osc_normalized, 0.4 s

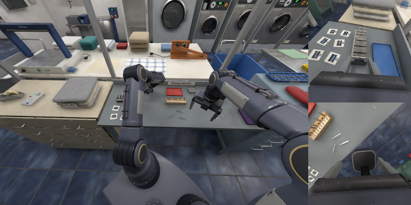R 442 55 213, 0 0 -100, 0 -100 0, 110. L 428 543 69, -55 55 -63, 71 71 1, 49. Camera 33 51 679, 50 41 -77, 64 -77 0

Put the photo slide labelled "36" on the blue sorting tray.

[0.000, 0.000, 0.000, 0.000, 0.000, 0.000, -1.00, -0.002, 0.047, 0.246, -0.107, -0.099, 0.020, 0.15]
